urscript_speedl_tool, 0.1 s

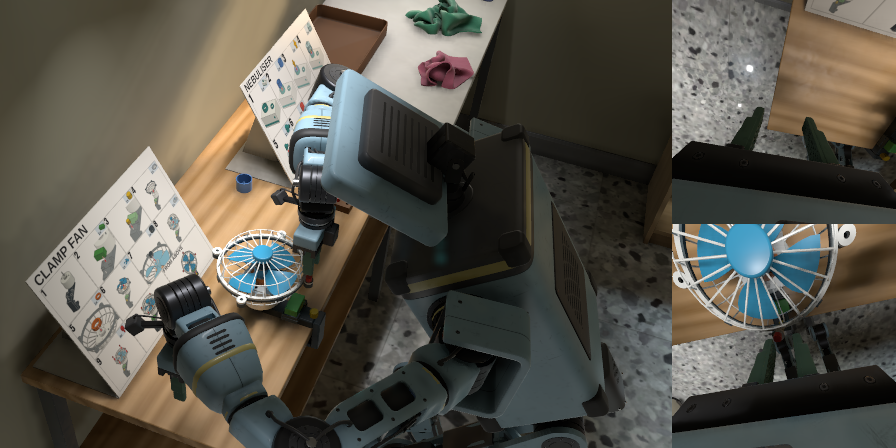R 41 1139 1100, -1 100 0, 33 0 94, 24. L -165 1151 816, -1 100 0, 34 0 94, 53. Base. Camera 1303, 5 68 73, 100 -8 0

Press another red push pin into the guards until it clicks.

speedl(in_tool([0.031, 0.210, -0.007, 0.00, 0.00, 0.08]), a=5) # right
rq_move(192) # right
speedl(in_tool([0.000, 0.000, 0.000, 0.00, 0.00, 0.00]), a=5) # left
rq_move(132) # left
set_base([0.000, 0.000, 0.00])
